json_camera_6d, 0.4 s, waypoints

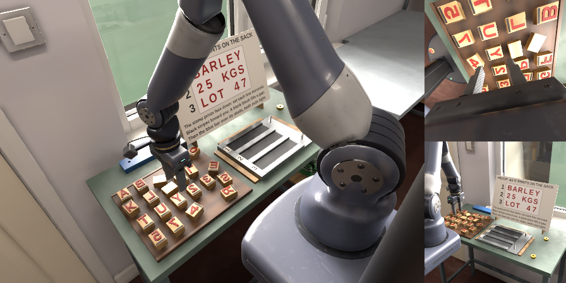R -95 101 717, 8 78 63, -66 -43 62, 48. Base. Camera 621, -8 -78 -63
{"arm": {"position": [-0.095, 0.101, 0.717], "rotation": [-0.750, 0.462, -0.473, -0.656, -0.430, 0.620], "gripper": 0.048}, "base": [0.000, 0.000, 0.000]}

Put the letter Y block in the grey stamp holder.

{"arm": {"position": [-0.095, 0.159, 0.757], "rotation": [-0.753, 0.457, -0.473, -0.654, -0.440, 0.616], "gripper": 0.048}, "base": [0.000, 0.000, 0.000]}
